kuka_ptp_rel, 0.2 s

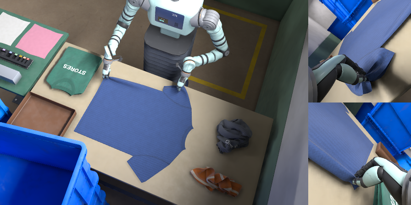R joints 1 20 -3 110 38 -82 34, 421 -294 833, 0 0 -100, 100 -1 0, 0, tips 12 29 105, 18 41 105, 2 42 106. L joints -9 30 -29 130 23 -88 66, 313 195 843, 1 0 -100, -100 0 -1, 0, tips 13 -30 105, 18 -42 105, 5 -41 105. Torso joints 326. Base. Camera 1421 366 2671, -45 -14 -88, -38 93 5

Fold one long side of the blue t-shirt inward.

R: PTP_REL {A1 0.29, A2 0.20, A3 0.36, A4 0.44, A5 1.27, A6 -1.13, A7 0.23}
L: PTP_REL {A1 0.29, A2 -0.51, A3 0.37, A4 0.86, A5 1.00, A6 -2.23, A7 0.04}
